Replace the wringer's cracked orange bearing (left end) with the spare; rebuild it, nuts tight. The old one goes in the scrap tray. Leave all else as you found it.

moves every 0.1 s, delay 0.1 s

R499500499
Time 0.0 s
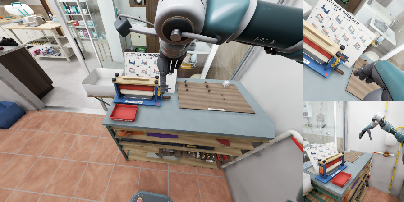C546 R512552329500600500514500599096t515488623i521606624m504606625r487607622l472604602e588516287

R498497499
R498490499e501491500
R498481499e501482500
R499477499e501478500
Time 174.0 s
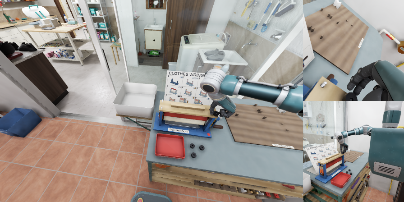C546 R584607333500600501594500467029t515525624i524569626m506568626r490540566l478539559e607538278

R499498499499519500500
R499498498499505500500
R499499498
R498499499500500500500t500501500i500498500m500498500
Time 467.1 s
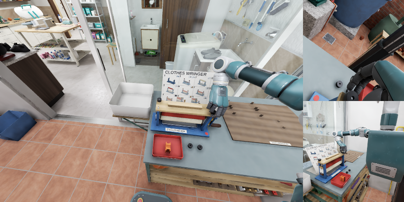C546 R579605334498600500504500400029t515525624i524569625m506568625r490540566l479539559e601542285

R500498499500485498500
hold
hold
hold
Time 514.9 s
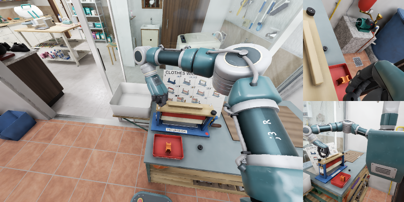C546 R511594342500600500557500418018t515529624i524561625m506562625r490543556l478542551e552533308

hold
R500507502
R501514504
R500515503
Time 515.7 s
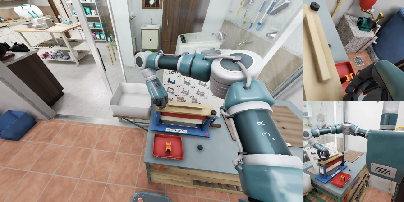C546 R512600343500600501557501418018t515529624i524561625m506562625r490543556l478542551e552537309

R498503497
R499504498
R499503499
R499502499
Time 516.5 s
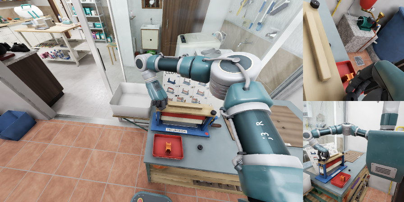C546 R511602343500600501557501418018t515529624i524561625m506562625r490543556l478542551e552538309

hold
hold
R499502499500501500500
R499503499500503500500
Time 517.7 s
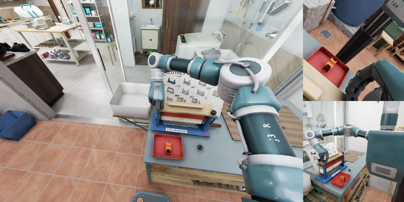C546 R511604343501600501478501402017t514530624i524561625m507563625r490543556l478542551e563541308

R499499500500558501500
R500499500500558501500
R500498500500558501500
R500498501500558500500
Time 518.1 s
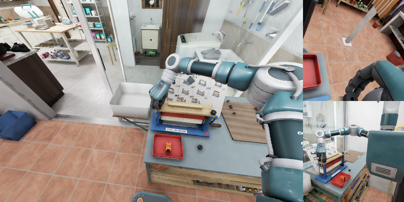C546 R511604343500600500413500450017t515530624i524561626m507563625r490543556l478542551e582540299

R500499501501558500500e535477471
R500499500501558501500
R499499500501554501500e505450477
R498499500501549500500i498491497m499491497
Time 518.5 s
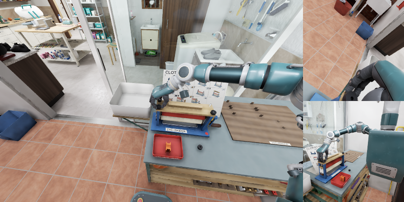C546 R511604343500600500404500528018t516530624i524562626m507563625r490543556l478542551e591527289

R498499499501539500500
R499499499501526500500
R501499500500517500500
R501499499500513500500e478480497
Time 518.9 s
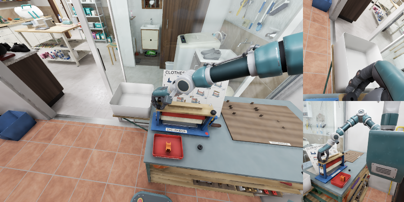C546 R511604343500600500424500565017t516529624i524561625m506562625r490543556l478542551e576504286

R500499499500512500500e489491498
R500500499500512500500e495496499
R500500498499512499500e497499500
R500500498500513499500e503503501
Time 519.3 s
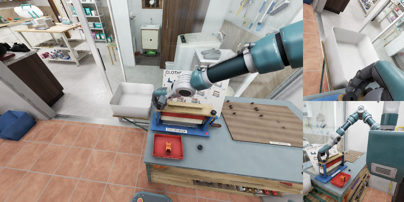C546 R511604343500600500436500577018t516529624i524561625m506562625r490543556l478542551e573501285

R500500498500513500500
R500500498500517500500
R500500498499530499500
R500500499500542499500
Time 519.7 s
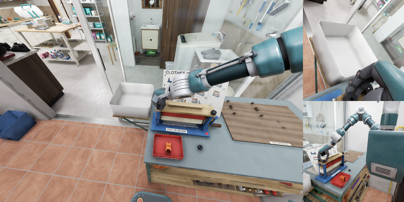C546 R511604343500600500459500591017t515529624i524561625m506562625r490543556l478542551e576505286

R499500499500551500500e490519520
R499500499500556500500e482522525
R500500499499558500500e472521526
R499500499499558499500e472530529
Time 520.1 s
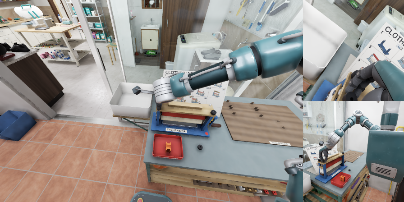C546 R511604344499600501534500594018t516529624i524561625m506562625r490543556l478542551e569512295

R499500499499558499500e478542530
R500500499499558500500
R500501498499558500500e467521517
R499500498499558499500t502515496i499494499m500494498
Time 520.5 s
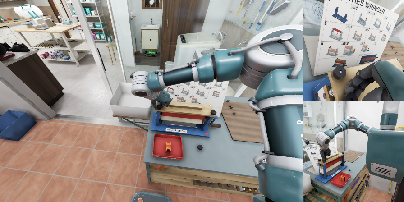C546 R511604343499600501592500539017t515528624i524560625m506561625r490543556l478542551e558525304

R499500498499557499500e472515510
R499501498499556500500e474508506
R499502498499549500500e465485498
R499502498500540500500e452466489
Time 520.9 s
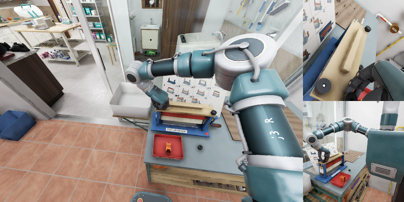C546 R511604343500600500593500463017t515528624i524560626m506562625r490543556l478542551e546525306

R499501498500534499500e447465484
R499501499501528500500e454479487
R499501500501516501500
Re491499498
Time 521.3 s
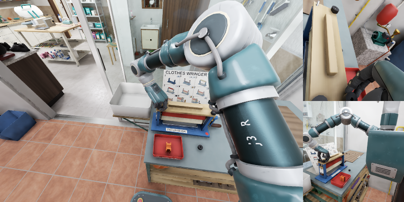C546 R512604343501600501571500430017t516529624i524561626m506562626r490543556l478542551e530515301

Rt501514496i498492497m500493497
hold
R499500499500500500500
hold
hold
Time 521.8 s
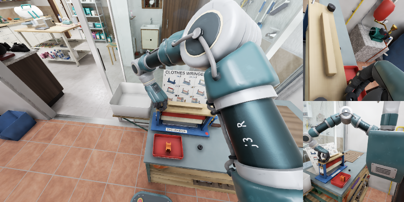C546 R511603343500600501570500429017t515529624i524560626m507562625r490543556l478542551e529515301

hold
R499501499500493500500t501511497i499495498m499495498e504502502
R499501499500486500500t500504499i499498499m500498499e508503503
R499501499500476500500t500499500i500501500m500501500e515503503
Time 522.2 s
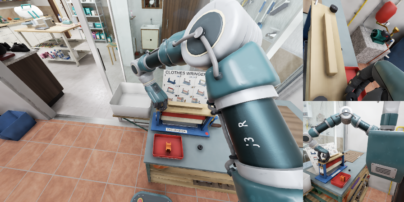C546 R511604343500600501577500436018t516529624i524561626m506562625r490543556l478542551e531515301

R499501499500467500500i500501500m501502500e521503504
R500501499500457500500t499498500i500501500m500502500e531506505
R500501499500450500500t499498500i500502500m500502500e540509505
R500499499501446500500t499495500i500505500m500505500r500499501l500499501e543510504
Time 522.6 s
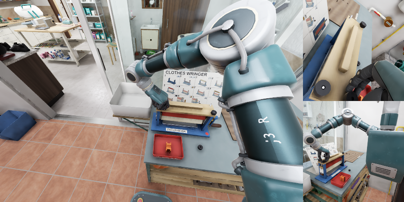C546 R512604343500600500599500488023t516527624i524564626m507565625r490543556l478542551e543516302

R499498499501445500500t500497500i500507499m500504500r500500503e545510501
R499499499501446500500t500499500i500504500r500499504l501498505e547512498
R499500499501446500500t500501500r500500505l501499504e547510494
R499499500502446500500r500498506l501498504
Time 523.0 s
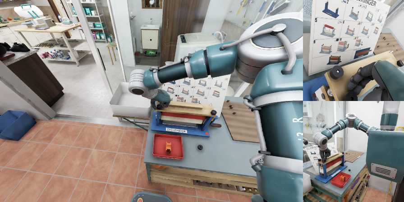C546 R511604343500600500579500562030t515524624i524569626m507569625r490542560l479540555e561520302

R499499499501446500500r500499503l501498503
R499499499501446500500r500500502e545500481
R499499499501445500500r500500502l500500502
R499499499501445500500e544505477
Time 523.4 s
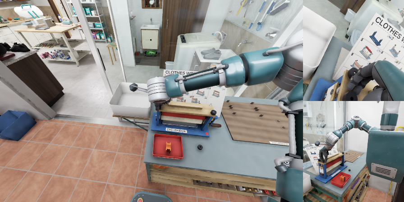C546 R511604343500600500512500599029t515525625i524569626m507569625r490541564l479538558e579521295

R500500500500447500500
R500499501501455501500r500499501l500501501e527503482
R500499501500462501500
R499499500500466500500
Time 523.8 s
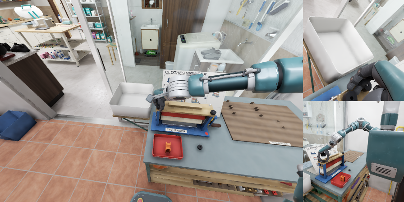C546 R511604343501600500448500586029t515525625i524569626m507569625r490540566l479539559e590522288

R499499501501468500500
R499499501501470501500e515525499
R500500500500470501500
R500500499500469500500
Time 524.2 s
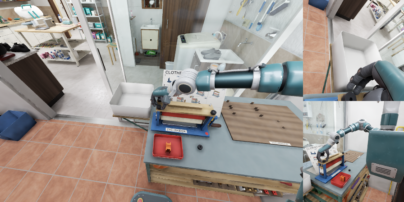C546 R511604343500600500417500555029t515525624i524569626m507569625r490540566l479539559e596530287

R499500499501464500500
R498500499501460500500
R499500499501455500500e487530517
R499500499501450499500
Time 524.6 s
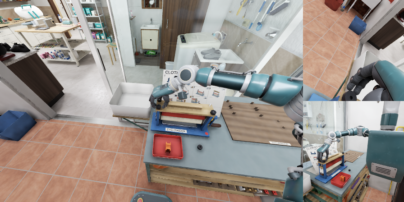C546 R511604343500600501400500503029t515525625i524569626m507569625r490540566l479539559e594544292

R498500499501447499500
R498501499500445499500e459514528
R498501499500445499500
R498500499501445499500e451501524
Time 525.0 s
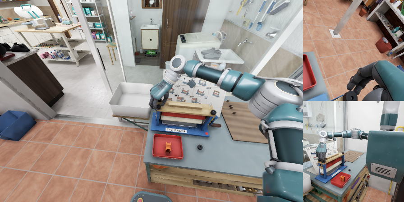C546 R511604343499600501426500433029t515525624i524569626m507569625r490540566l479539559e580550302

R499501498501445499500
R499499499501445498500e452498517
R499500499501445498500e456495513
R499501499501445498500e459482509
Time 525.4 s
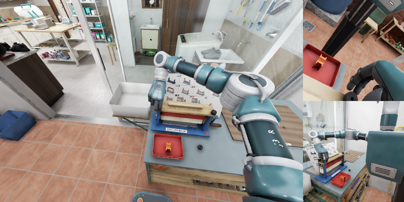C546 R511604343498600500495500400029t515525624i524569626m507569625r490540566l479539559e562550308

R499501499501456498500
R500498500501477498500
hold
hold
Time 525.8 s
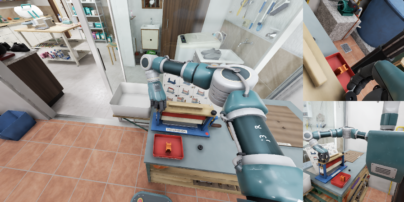C546 R511604343499600500534500406029t515525624i524569626m507569625r490540566l479539559e555546310

R499500499501500499500
hold
hold
hold
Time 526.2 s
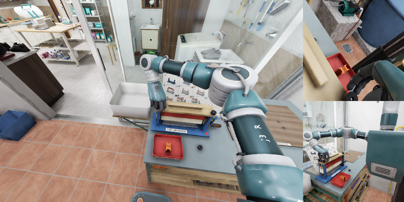C546 R511604343500600501534500406029t515525624i524569626m507569625r490540566l479539559e555546310

R500500499
hold
R500500498
hold
hold
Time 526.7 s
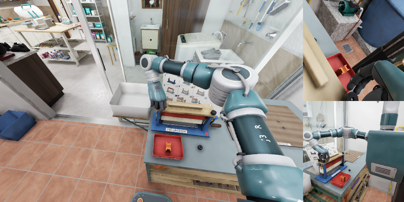C546 R512604343500600501534500406029t515525624i524569626m507569625r490540566l479539559e555546310

hold
Rt500505500i500494500m499495500
R498500499500501500500
R498499498500502500500t500505500i500493500m500495500
R498499498500504500500t499500500i500493500m500495500
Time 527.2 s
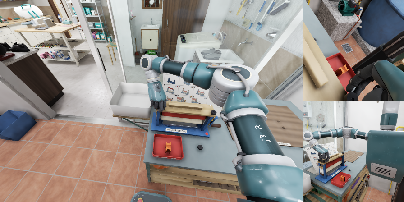C546 R511604343500600501532500405021t516528625i524563626m506564625r490540566l479539559e556546310

R499499498500507500500i500493500m500495500
R499500498500512500500t500503499i499497499m500499499
R498500499500521500500t501510497i499497498m500498498r500500499e507502499
R498500500500530500500t502516496i498496497m500496497r500500497l501500497
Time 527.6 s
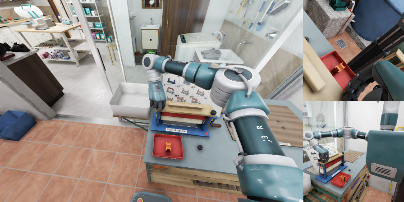C546 R511604343500600501515501401019t515527625i524560626m506563625r490540566l479539559e558546309

R499499499500542501500t502517495i498493497m500494497
R499498498499552501500t502514496m499493497r500500497e538502489
R499498499499557501500r500500497l501500498
R499498499499558500500l501500498e547497480
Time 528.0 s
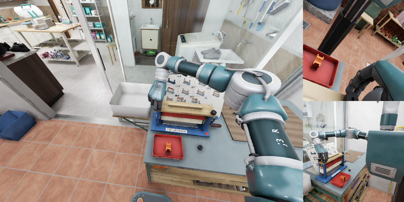C546 R511604342500600500449500414017t515530624i524561625m506563625r490540562l479539556e572547305

R499498499500558500500r500500497l500500498
R499498500500558500500r500500497l500500498e545489473
R499498500500558501500
R499498500501557501500i499491498r500501497l500501498e532474472
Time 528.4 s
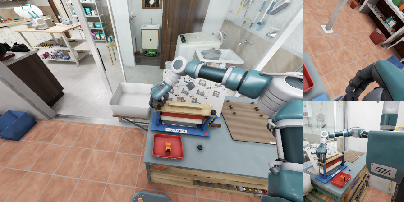C546 R511604343501600500402501479017t515530624i524561625m506563625r490540559l479539553e590543295

R499497500501550501500
R499497500500542500500e507462483
R499498500500537500500
R499498499501530500500t501513497i498491497r499501499l500501499e485455492
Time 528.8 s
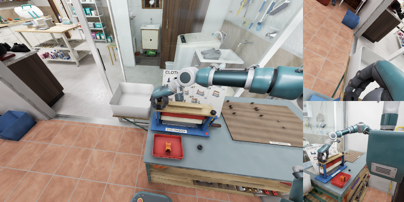C546 R511605343500600499409500542017t516530624i524561626m506563625r491541557l479540552e594528288

R499498499501522500500
R499499499500517500500e475462497
R499499499500516499500t501514496i498492497r500502499l500501499
R499499499500516499500
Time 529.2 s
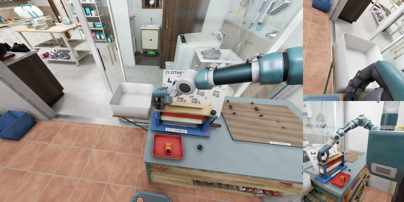C546 R511604343499600500424499566017t515530624i524561626m506563625r490542556l478541551e583510286

R499499499500516499500e462466496
R500499498499516500500e476481497
R500500497499523500500e503504502
R500500498499532500500
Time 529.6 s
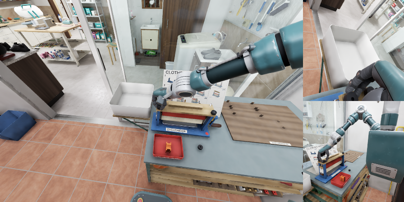C546 R511604343500600500443500582017t514531624i524561626m506564625r490543556l478542550e575502285

R500499499500538500500
R500500499500544500500
R499500499500552499500e483517521
R499500499499557499500e475519525
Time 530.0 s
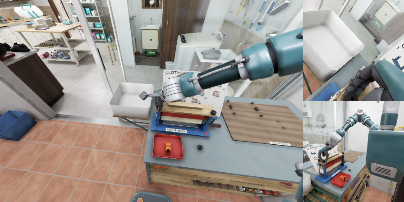C546 R511604343499600501502499600017t515530624i524561626m506563625r490543556l478542550e573508291

R500500499499559500500e474527528
R500500498499558499500e478540531
R500500498499558499500e477541528
R500500498499558499500
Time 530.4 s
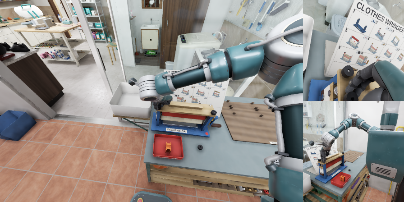C546 R511604343499600500575501566017t515530624i524561626m506563625r490543556l478542550e564522302

R500500497499558499500e465515514
R500500497499558499500e468511510
R500500497499557500500
R500500497499550500500e480508505
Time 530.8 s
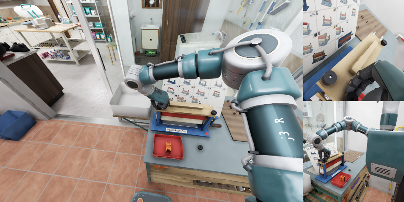C546 R511604343500600501599500489017t515530624i524561626m506563625r490543556l478542550e552528306

R499501496499539500500e470484497
R499501496499532500500e455465488
R499500497500529500500e451468486
R498500498500519500500m500495499e467484491
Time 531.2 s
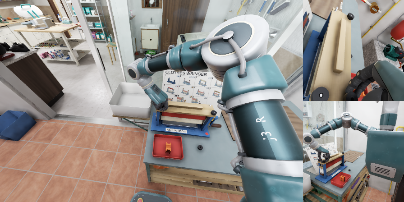C546 R511604342500600500581500442017t516529624i524561625m506562624r490543556l478542550e536517302

hold
R499500498500501501500
hold
hold
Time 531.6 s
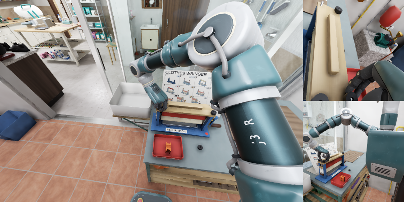C546 R511604343500600501577500436017t516529624i524561626m506562625r490543556l478542550e533516301

R499499499500500500500
hold
hold
hold
R499500498500492500500t499512497e503502501
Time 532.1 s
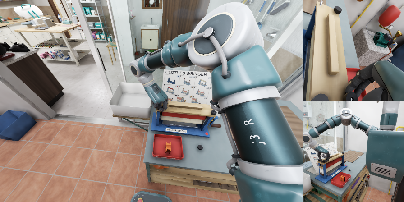C546 R511604343500600500576500435017t516529624i524561626m506562625r490543556l478542550e533516302

R499501497500485500500t499506499i499496499m500497499e509503502
R499501497500475500500t500499500i500501500m500501500e516504503
R499501497500466501500e524506504
R499501498500456501500t499499500i500502500m500503500e533510505
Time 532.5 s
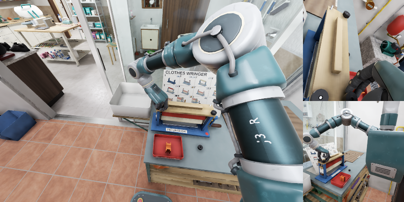C546 R511604343500600500590500456020t518528625i524562626m506563625r490543556l478542550e539517302

R499500499501449500500t499499500i500502500m500503500e535507502
R499500500501445500500t499496500i500503500m500505500e537505499
R499499500501444500500t499498500i500505499r500498504l500498504e540507498
R499499500501445501500l500499503
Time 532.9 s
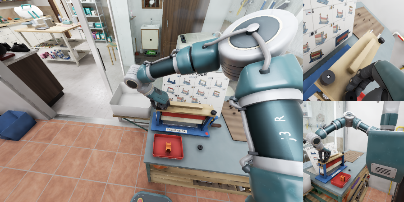C546 R511604343500600500597500525026t516525625i524566626m506567625r490543556l478542550e554520303

R499499499501445501500i500502500r500498507l501498506e547507492
R499499498501445500500r500500504l501499502e551511489
R500499499501446500500r500500503l501498503
R499499499501446501500r500500502l501499503e548505479
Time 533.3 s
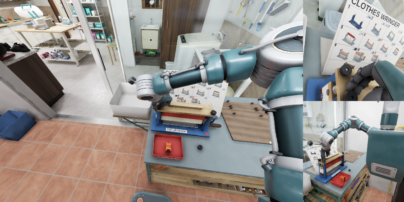C546 R511604343500600500551500586029t516525625i524569626m506568625r490541562l479540556e573523299

R499499499501446501500r500500502
R499499499501446501500r500500502e542506476
R500499499501448500500r500500502l500500501
R499499500501455501500
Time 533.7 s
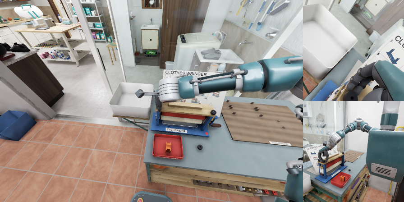C546 R511604343500600500476501597029t515525625i524569626m506568625r490541565l479539559e589525290

R499500500501463501500r500499501e515502489
R499500500501468501500
R499499500501469501500
R499499500500469501500e510518499
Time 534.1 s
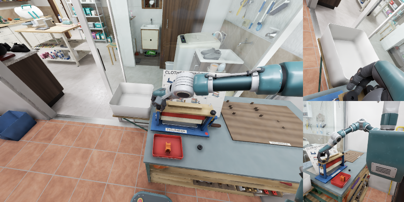C546 R511605343500600500430500572029t515525625i524569626m506568625r490540566l479538559e594527287

R499499500500470500500
R499499500501469500500
R499500499501464500500
R499500499501459500500e494536514
